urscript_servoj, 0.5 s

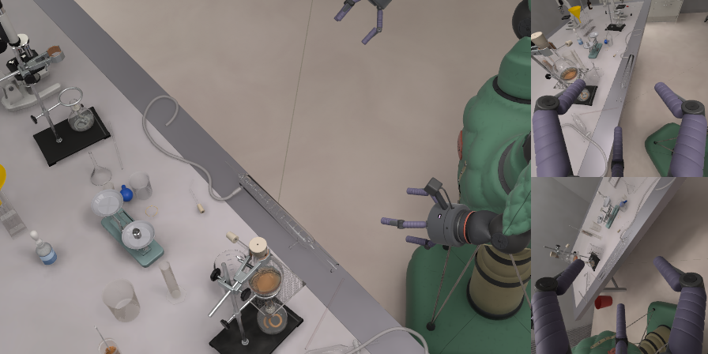R joints 32 -5 27 119 77 43 58, 470 -240 305, 64 59 -50, 48 -81 -34, 102. L joints 62 -33 42 130 75 57 46, 329 302 309, 81 -38 -45, -27 -92 29, 102. Torso joints 285. Camera 374 1181 1696, 14 -56 -81, -99 -11 -9
servoj([0.5630, -0.0890, 0.4748, 2.0818, 1.3433, 0.7476, 1.0127]) # right
rq_move(0) # right
servoj([1.0869, -0.5728, 0.7384, 2.2757, 1.3173, 0.9910, 0.8007]) # left
rq_move(0) # left
set_torso([0.285])

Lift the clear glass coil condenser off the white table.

servoj([0.3086, 0.1415, 0.4210, 1.9285, 1.3228, 0.5618, 1.3269]) # right
rq_move(30) # right
servoj([0.4391, -0.5602, 0.8786, 2.1450, 1.5926, 0.3144, 0.7667]) # left
rq_move(10) # left
